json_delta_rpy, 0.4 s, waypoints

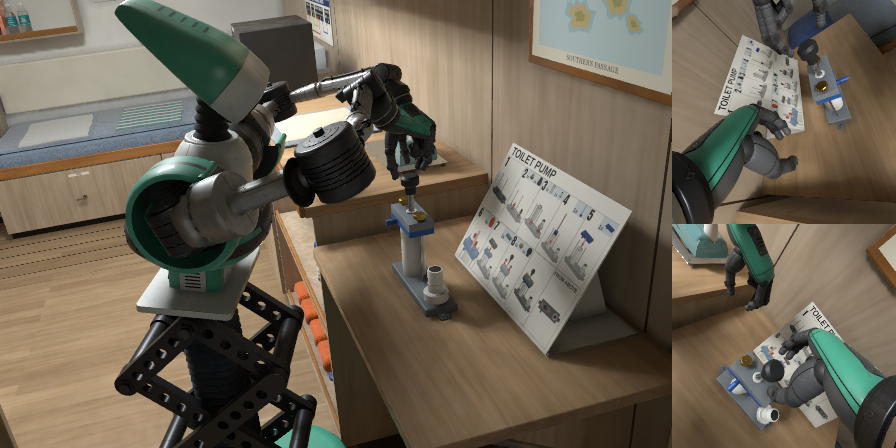R 422 133 1075, 2 1 -100, 77 64 2, 54, tips 15 12 124, 24 81 125, 7 81 125, -10 41 63, -22 40 56. L 435 321 1023, 0 -1 -100, -63 78 -1, 34, tips 16 -22 124, 24 -71 126, 6 -72 126, -10 -40 66, -22 -39 59. Base. Camera 434 -1132 1550, -13 90 -42, 99 9 -10

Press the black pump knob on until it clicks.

{"right": {"position": {"x": -24.4, "y": -76.0, "z": 21.1}, "thumb": {"thumb_x": 0.0, "thumb_y": 0.9, "thumb_z": 0.0}, "index": {"index_x": -0.1, "index_y": 0.1, "index_z": 0.0}, "middle": {"middle_x": -0.1, "middle_y": 0.8, "middle_z": -0.1}, "ring": {"ring_x": 0.0, "ring_y": 0.0, "ring_z": 2.0}, "little": {"little_x": 0.2, "little_y": -0.1, "little_z": 3.4}}, "left": {"position": {"x": -1.0, "y": 1.1, "z": 1.6}, "rotation": {"roll": 0.2, "pitch": 0.3, "yaw": -0.1}, "thumb": {"thumb_x": -0.1, "thumb_y": -0.1, "thumb_z": 0.0}, "middle": {"middle_x": -0.2, "middle_y": 0.3, "middle_z": 0.2}, "ring": {"ring_x": -0.1, "ring_y": -0.3, "ring_z": -0.9}, "little": {"little_x": 0.2, "little_y": 0.0, "little_z": 0.1}}}
